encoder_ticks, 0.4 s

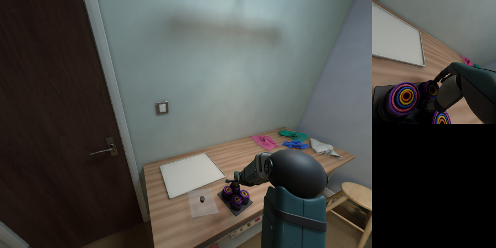R joints 14 26 121 -4 0, 573 -110 840, 2 -1 -100, 97 -23 2, 32, tips 15 13 124, 15 76 126, 6 45 63. Torso joints 547. Base. Camera 32 177 1530, 90 4 -44, 4 -100 0
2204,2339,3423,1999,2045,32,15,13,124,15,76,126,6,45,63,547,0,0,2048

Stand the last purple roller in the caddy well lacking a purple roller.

2204,2339,3422,1999,2046,36,15,10,125,16,79,126,6,45,63,547,0,0,2048
